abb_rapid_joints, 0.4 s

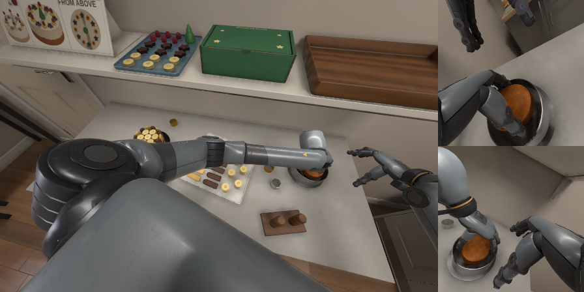R joints 2 59 -11 118 58 -49 19, 561 -278 175, 11 27 -96, 95 25 18, 96, tips 17 -13 122, 29 106 123, 6 107 125, -18 107 121. L joints 49 3 -61 68 33 -52 19, 574 -185 61, 0 0 -100, -64 77 0, 86, tips 16 7 124, 28 -95 125, 6 -97 125, -17 -101 122. Torso joints 736. Base. Head 30 56. Camera 112 36 659, 48 28 -83, 50 -87 0
T_ROB_R: MoveAbsJ [2.2,59.2,-10.9,118.2,57.8,-48.7,19.2], vmax, fine, tool0;
T_ROB_R: g_MoveTo 96.0;
T_ROB_R: Set_thumb [16.8,-12.7,121.9];
T_ROB_R: Set_index [29.1,106.0,123.5];
T_ROB_R: Set_middle [5.6,107.0,124.6];
T_ROB_R: Set_ring [-18.0,106.8,121.1];
T_ROB_L: MoveAbsJ [49.0,3.2,-60.7,68.1,33.1,-52.4,18.7], vmax, fine, tool0;
T_ROB_L: g_MoveTo 86.1;
T_ROB_L: Set_thumb [16.4,6.6,123.6];
T_ROB_L: Set_index [27.9,-94.6,124.8];
T_ROB_L: Set_middle [5.6,-97.3,125.0];
T_ROB_L: Set_ring [-17.4,-100.7,121.8];
Set_torso [736.3];
Set_base [0.0,0.0,0.0];
Set_head [30.1,55.9];

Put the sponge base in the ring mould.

T_ROB_L: MoveAbsJ [47.9,1.6,-61.9,63.5,32.4,-48.5,17.8], vmax, fine, tool0;
T_ROB_L: g_MoveTo 71.6;
T_ROB_L: Set_thumb [16.4,-2.2,125.3];
T_ROB_L: Set_index [29.9,-91.7,125.1];
T_ROB_L: Set_middle [4.6,-90.9,125.6];
T_ROB_L: Set_ring [-17.3,-100.9,121.7];
Set_base [0.1,0.0,0.0];
